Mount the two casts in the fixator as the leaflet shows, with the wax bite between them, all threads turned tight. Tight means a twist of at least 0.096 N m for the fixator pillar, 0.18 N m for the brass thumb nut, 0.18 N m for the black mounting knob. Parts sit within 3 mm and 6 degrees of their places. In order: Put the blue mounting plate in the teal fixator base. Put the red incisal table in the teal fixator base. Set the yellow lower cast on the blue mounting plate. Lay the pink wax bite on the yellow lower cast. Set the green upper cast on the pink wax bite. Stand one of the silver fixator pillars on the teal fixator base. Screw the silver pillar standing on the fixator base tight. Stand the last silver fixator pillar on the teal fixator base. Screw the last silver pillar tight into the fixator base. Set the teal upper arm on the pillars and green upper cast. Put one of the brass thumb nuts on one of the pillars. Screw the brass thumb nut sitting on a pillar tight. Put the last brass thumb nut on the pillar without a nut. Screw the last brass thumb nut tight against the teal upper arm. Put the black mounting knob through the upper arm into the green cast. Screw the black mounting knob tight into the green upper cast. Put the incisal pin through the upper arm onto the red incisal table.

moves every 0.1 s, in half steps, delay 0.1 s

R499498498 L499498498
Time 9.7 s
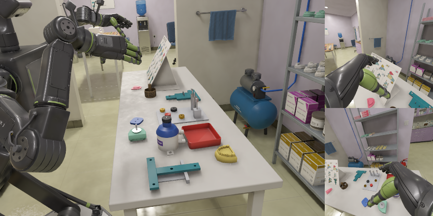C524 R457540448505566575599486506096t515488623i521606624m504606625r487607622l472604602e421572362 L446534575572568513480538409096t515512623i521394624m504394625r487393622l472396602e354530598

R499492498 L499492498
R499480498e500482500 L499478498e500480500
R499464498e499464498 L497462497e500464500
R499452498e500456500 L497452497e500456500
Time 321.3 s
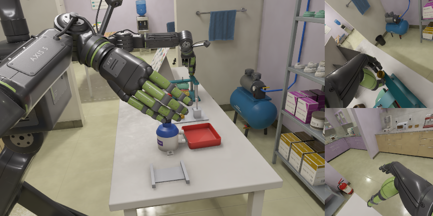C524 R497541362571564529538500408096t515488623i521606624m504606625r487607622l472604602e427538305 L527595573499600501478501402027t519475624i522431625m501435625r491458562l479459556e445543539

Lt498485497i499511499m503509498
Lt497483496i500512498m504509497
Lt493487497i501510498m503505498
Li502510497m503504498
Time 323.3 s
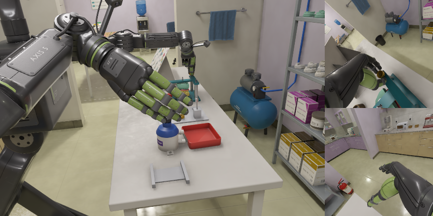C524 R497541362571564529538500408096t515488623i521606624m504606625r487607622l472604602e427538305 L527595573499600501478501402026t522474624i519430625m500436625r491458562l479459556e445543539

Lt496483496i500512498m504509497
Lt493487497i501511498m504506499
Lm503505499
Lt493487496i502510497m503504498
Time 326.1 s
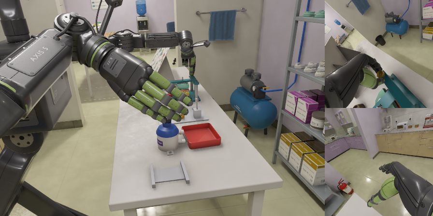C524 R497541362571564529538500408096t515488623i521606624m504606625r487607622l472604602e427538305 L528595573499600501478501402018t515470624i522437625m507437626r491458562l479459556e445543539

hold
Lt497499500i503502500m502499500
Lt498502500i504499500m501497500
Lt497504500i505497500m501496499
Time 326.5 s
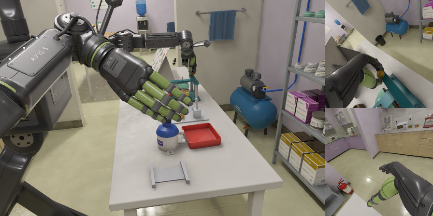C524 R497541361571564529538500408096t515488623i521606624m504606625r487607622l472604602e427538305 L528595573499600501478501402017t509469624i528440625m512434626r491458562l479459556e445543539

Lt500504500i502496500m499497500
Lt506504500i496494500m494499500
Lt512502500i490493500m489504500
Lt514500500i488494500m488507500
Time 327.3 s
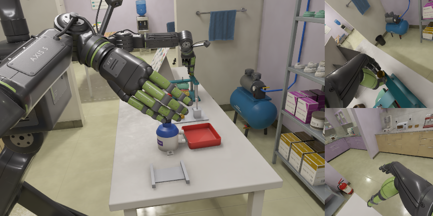C524 R497541362571564529538500408096t515488623i521606624m504606625r487607622l472604602e427538305 L527595573499600501478501402021t523471624i517432625m499438625r491458562l479459556e445543539

Lt493487496i501511497m503505498
Li502510497m503505498
Lt493486496i503510497m503504498
Li504511497m504504497
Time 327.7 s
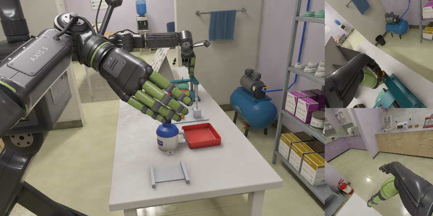C524 R497541362571564529538500408096t515488623i521606624m504606625r487607622l472604602e427538305 L528595573499600501478501402017t520470624i517435625m502440625r491458562l479459556e445543539

Lt494484495i504511497m504504497
Lt494483495i504512497m504505497
Lt495482495m504506497
Li501511497
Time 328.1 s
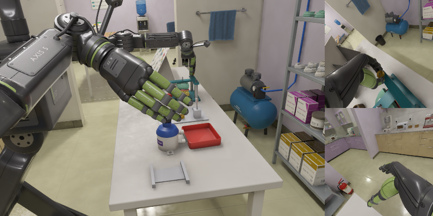C524 R497541362571564529538500408096t515488623i521606624m504606625r487607622l472604602e427538305 L528595573499600501478501402018t514470624i524437625m508436626r491458562l479459556e445543539

Lt500482495i499511497m501507497
Lt499501500i503500500m501499500
Lt498504500i504497500m501496499
Lt499504500i504496500m500496499
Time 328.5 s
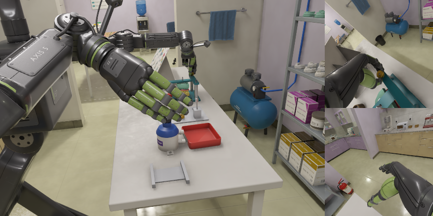C524 R497541362571564529538500408096t515488623i521606624m504606625r487607622l472604602e427538305 L528595573499600501478501402017t508469624i528441625m512434626r491458562l479459556e445543539

Lt503504500i500495500m496498500
Lt510503500i493493500m490502500
Lt514501500i488493500m488506500
Lt513499500i488495500m491507500
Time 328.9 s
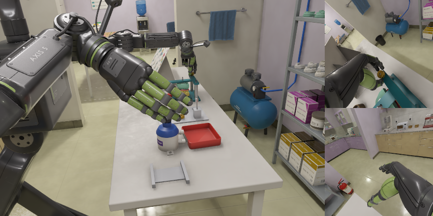C524 R497541362571564529538500408096t515488623i521606624m504606625r487607622l472604602e427538305 L527595573499600501478501402026t511474624i528434625m508431625r491458562l479459556e445543539

Lt507494499i493501500m496507500
Lt500488498i497508499m501508499
Lt497483496i500512498m504509497
Lt493487497i501511498m504506498
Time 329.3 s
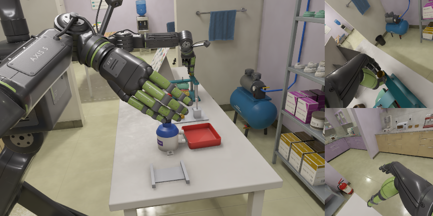C524 R497541362571564529538500408096t515488623i521606624m504606625r487607622l472604602e427538305 L528595573499600501478501402018t523470624i517433624m499440625r491458562l479459556e445543539

hold
Lt493487496i502510498m503504498
Lt493486496i503511498m503504498
Lt493485495i504511497m504504497
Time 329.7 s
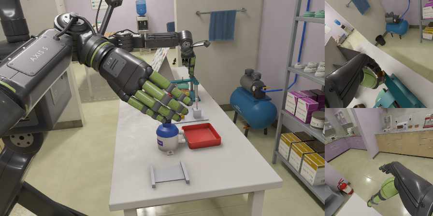C524 R497541362571564529538500408096t515488623i521606624m504606625r487607622l472604602e427538305 L528595573499600501478501402017t520469624i517435625m503440625r491458562l479459556e445543539

Lt494484495i504512497m504504497
Lt495483495i503512497m504505497
Lt496482495i502512497m503506497
Li500511497
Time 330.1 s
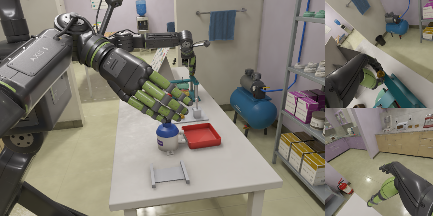C524 R497541362571564529538500408096t515488623i521606624m504606625r487607622l472604602e427538305 L528595573499600501478501402018t513470624i525438625m509435626r491458562l479459556e445543539

Lt497499500i502501500m502499500
Lt498503500i504498500m501497499
Lt498504500i504497500m501496499
Lt501504500i501496500m498498500
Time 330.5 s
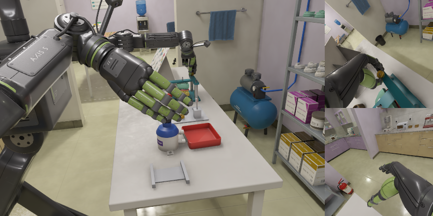C524 R497541361571564529538500408096t515488623i521606624m504606625r487607622l472604602e427538305 L528595573499600501478501402019t508470624i529440625m512433626r491458562l479459556e445543539

Lt507503500i496494500m493500500
Lt513502500i490493500m488504500
Lt515500500i488494500m489507500
Lt509496500i491498500m494507500
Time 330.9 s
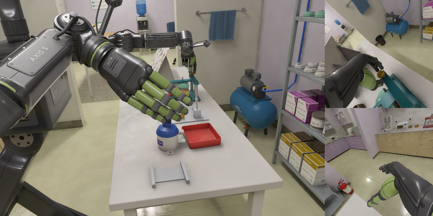C524 R497541362571564529538500408096t515488623i521606624m504606625r487607622l472604602e427538305 L527595573499600501478501402027t514474624i526433625m505432625r491458562l479459556e445543539

Lt502490498i496505499m500508499
Lt498484497i499511499m503509498
Lt497484496i500512498m504509497
Lt494488497i501510498m503505499
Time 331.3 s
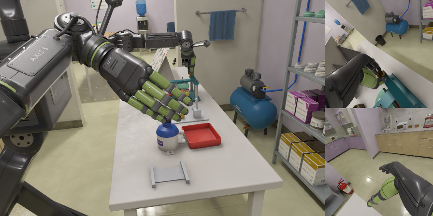C524 R497541362571564529538500408096t515488623i521606624m504606625r487607622l472604602e427538305 L528595573499600501478501402017t522469624i517434625m500441625r491458562l479459556e445543539

Lt493487496i502510497m503504498
Li503510497m503504498
Lt493486495i503511497m504504497
Lt494484495i503511497m504504497
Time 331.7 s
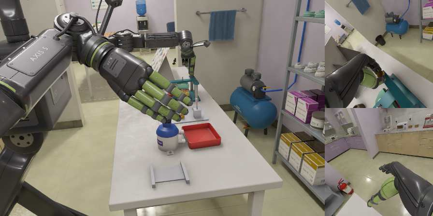C524 R497541362571564529538500408096t515488623i521606624m504606625r487607622l472604602e427538305 L528595573499600501478501402017t519469624i519435625m503439626r491458562l479459556e445543539

Lt494483495i503512497m504505497
Li502512497m504505497
Lt497482495i501512497
hold
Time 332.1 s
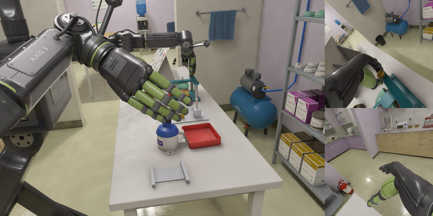C524 R497541362571564529538500408096t515488623i521606624m504606625r487607622l472604602e427538305 L528595573499600501478501402018t512470624i525439625m510436626r491458562l479459556e445543539

Lt497501500i503500500m501498500
Lt497504500i504497500m501495500
Lt499504500i503496500m500496500
Lt504504500i498494500m495499500
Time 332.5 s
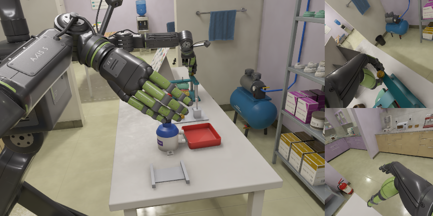C524 R497541361571564529538500408096t515488623i521606624m504606625r487607622l472604602e427538305 L528595573499600501478501402020t507471624i530440625m512432625r491458562l479459556e445543539

Lt511502500i492493500m490503500
Lt515500500i488494500m488507500
Lt512498500i490497500m492507500
Lt505493499i494502500m497507499
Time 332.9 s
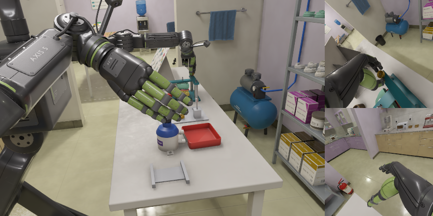C524 R497541362571564529538500408096t515488623i521606624m504606625r487607622l472604602e427538305 L527595573499600501478501402027t517474624i523432625m503434626r491458562l479459556e445543539

Lt499487498i498508499m502508498
Lt497483496i500512498m504509497
Lt493487497i501511498m503506499
Lm503505499
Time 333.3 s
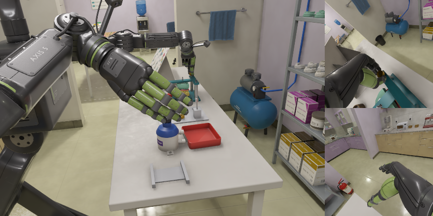C524 R497541362571564529538500408096t515488623i521606624m504606625r487607622l472604602e427538305 L528595573499600501478501402016t522468624i517434625m501441625r491458562l479459556e445543539

Lt493487496i502510497m503504498
Lt494486495i503510497m504504497
Lt494485495i504511497m504504497
L497498500t494484495i503511497m504505497
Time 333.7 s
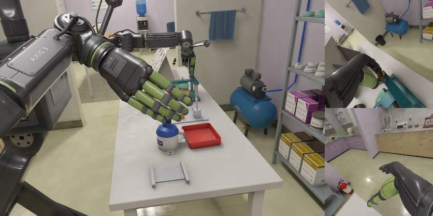C524 R497541362571564529538500408096t515488623i521606624m504606625r487607622l472604602e427538305 L528595573499600501478501402018t518470625i519436625m504438626r491458562l479459556e445543539

Lt495483495i502511497m504505497
Lt497482495i501511497
Li500511497
Lt498500500i503501500m501499500
